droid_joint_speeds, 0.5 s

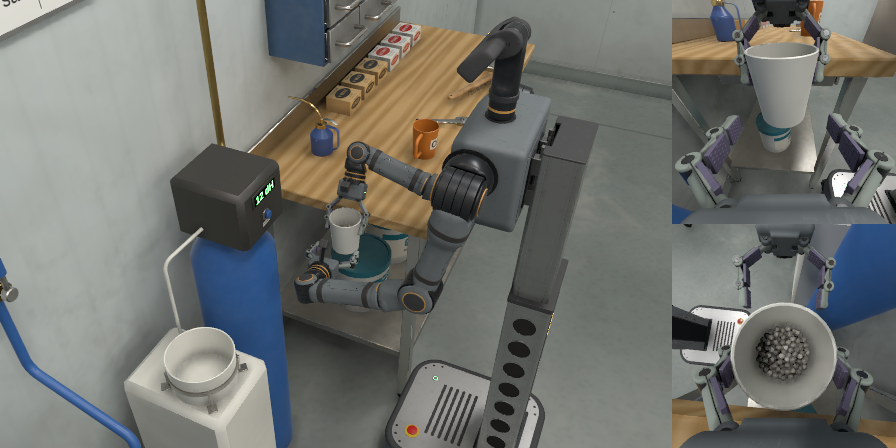R joints 9 -9 94 27 -104 93, 458 -40 873, -5 57 -82, 100 9 0, 90. L joints 6 3 69 83 -83 76, 452 18 844, 8 -98 -20, -100 -9 0, 106. Torso joints 777. Camera -183 1319 2135, 34 -69 -64, -90 -43 -1

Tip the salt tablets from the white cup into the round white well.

[0.00, 0.01, -0.01, 0.01, 0.00, 0.00, 0.27, -0.01, 0.00, 0.02, 0.00, 0.00, 0.01, 0.00, 0.000]
